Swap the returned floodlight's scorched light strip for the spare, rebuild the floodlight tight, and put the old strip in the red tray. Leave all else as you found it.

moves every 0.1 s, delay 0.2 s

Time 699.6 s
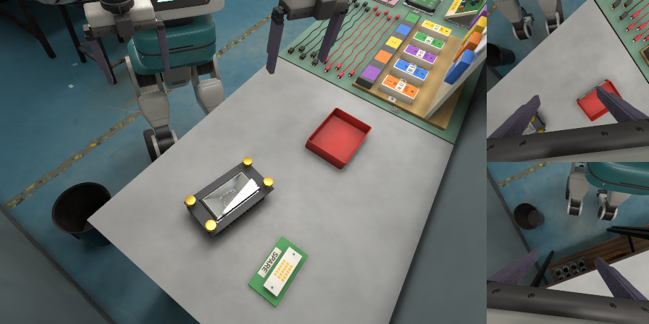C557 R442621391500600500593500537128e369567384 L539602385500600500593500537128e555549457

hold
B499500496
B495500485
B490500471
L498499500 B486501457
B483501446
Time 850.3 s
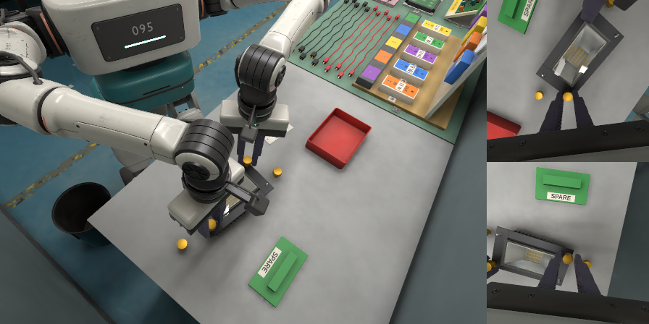C557 R492638298500600500455500411030e421574324 L512638339500600500404500527021e544567407

R500500500500441500500 L500500500500559500500
R500500500500441500500 L500500500500559500500
R500500500501442501500 L500500500500559500500
R500500500500442501500 L500500500500559500500
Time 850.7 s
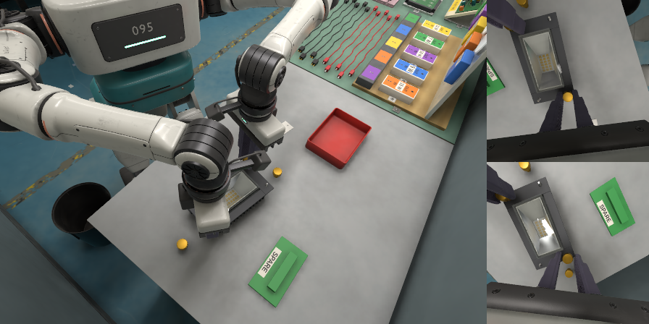C557 R492638298500600500541499409030e421576323 L512638339500600500461500592021e546571406

R500500501500441500500e500500500 L500500500500558500500e501505499
R500500500500441500500 L500500500500558500500
R500500500500441500500 L500500500500559500500
R500500500500441500500 L500500500500559500500
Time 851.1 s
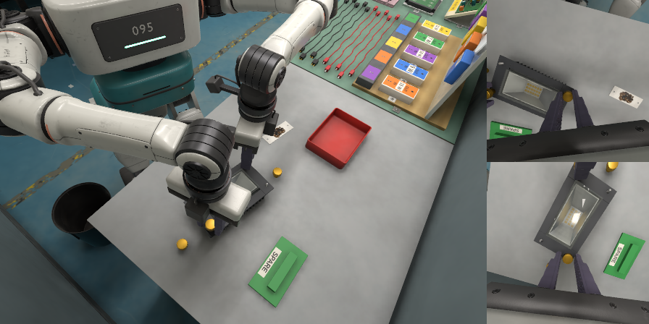C557 R492638298500600500597500475030e421577323 L512638339500600500547500588021e546575405

R500500500500441500500 L500500500500559500500
R500500500500445501470 L500500501500556500510e501504499
R500500500500463501500 L500500501500537500509
R500500500500487500500
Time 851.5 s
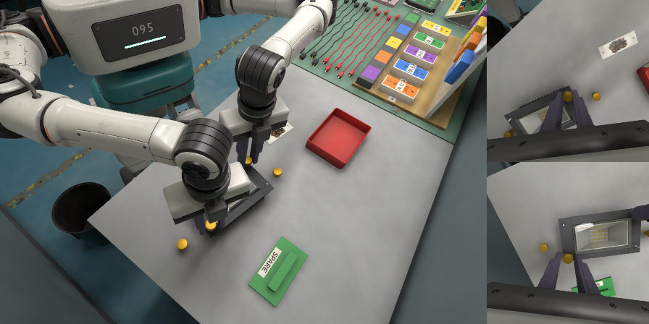C557 R492638298500600500580500560030e421579322 L512638339500600500598500519021e547578404

R500500500500519500500 L500500500500481500500
R500500500500546500500 L500500500500454500500
R500500500500557500500 L499500500500443500500
R500500500500559500500 L499500500500442500500e498491502
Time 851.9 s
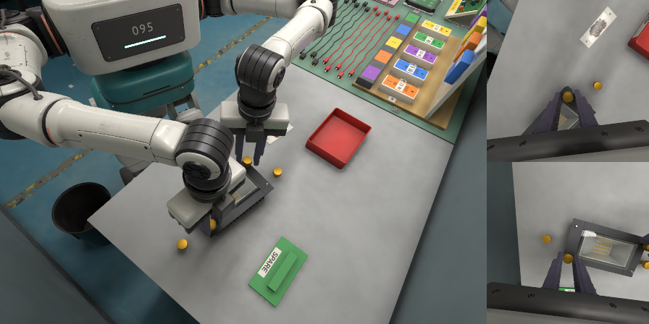C557 R492638298500600500580501559021e421578322 L512638339500600500598500519030e547577405

R500500500500559500500 L500500500500441500500
R500500500500558500500e499494502 L500499500500441500500
R500500500500558500500 L500500499500441500500
R500500500499559500500 L500500499500441500500
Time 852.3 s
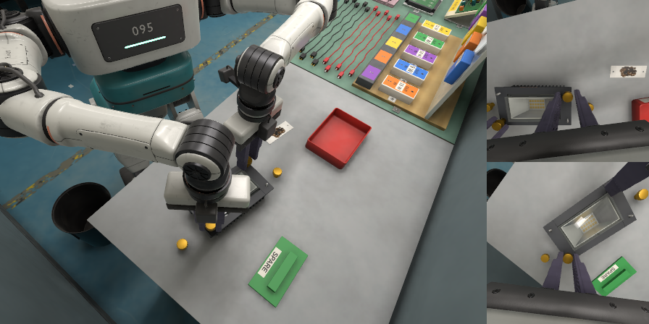C557 R492638298500600500597500475021e422577323 L512638339500600500547500588030e546574405

R500500500499559500500 L500500500499442500500e498490503
R500500500499559500500 L500500501499442500500
R500500500499559500500 L500500500500441500500
R500500500499559500500 L500500500500441501500
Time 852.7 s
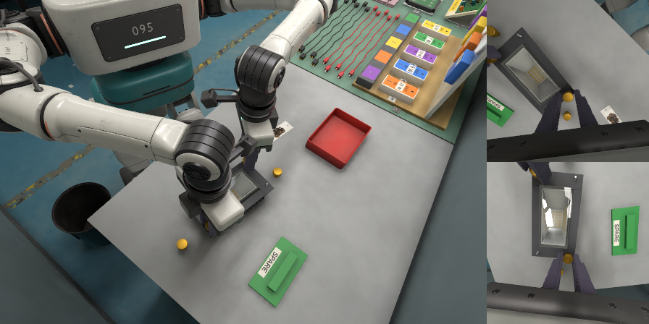C557 R492638298499600500530500405021e422575323 L512638339500600500451500587030e545570406

R500500500499559500500 L500500500500441500500e497489503
R500500500499559500500 L500500500500441500500
R500500500499559500500 L500499500500441500500
R500501500499559500500 L500500500500441500500
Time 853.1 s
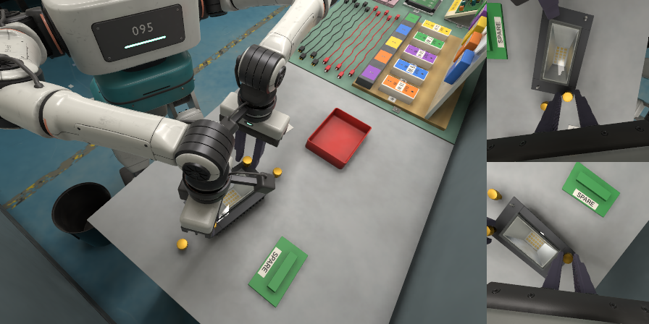C557 R492638298500600500454500411021e421574324 L512638339500600500404500527030e544566407

R500501500499559500500e502493504 L500500500500442500500e493486501
R500501500500558500500 L500500500500442500500
R500501500500558500500 L500500500500441500500
R500501500500559500500 L500500500500441500500
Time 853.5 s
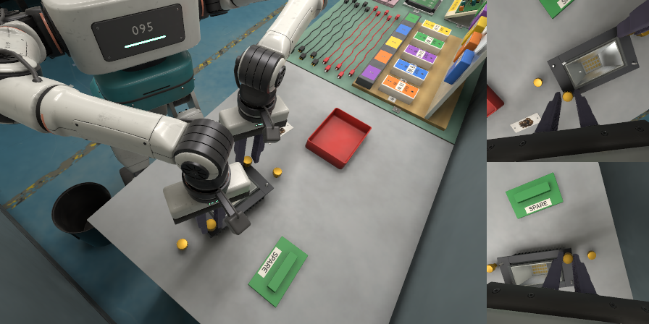C557 R492638298500600500402500480021e422571325 L512638339500600500419500442030e541561407

R500501500500559500500 L500500500500441500500
R500501500500559500500 L500500500500442500500
R500501500500559500500 L500500500500442500500e488485501
R500501500500555500510 L500500500500445500470
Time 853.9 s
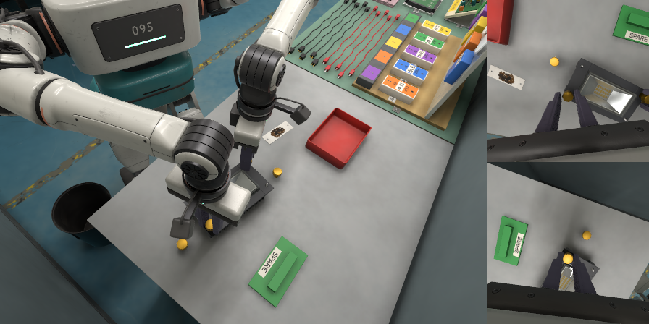C557 R492638298500600500423500564021e422569326 L512638339500600500495500400030e538556408

R500501500500537501509 L500499500500463500500
R500501500500518501500 L500500500501482500500
R500501500500506500500
L500500500500499500500
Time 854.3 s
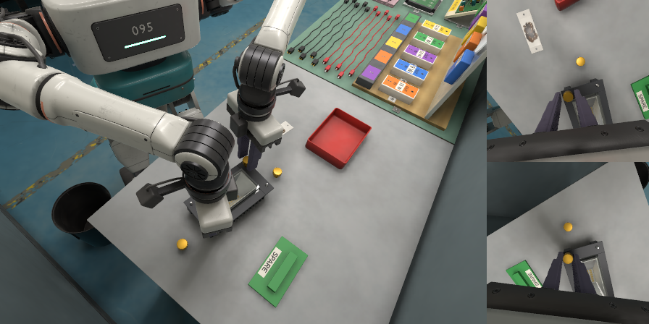C557 R492638299499600500480500598031e423568327 L512638339500600500558500419022e534552408

hold
R500499500500500500500
hold
hold
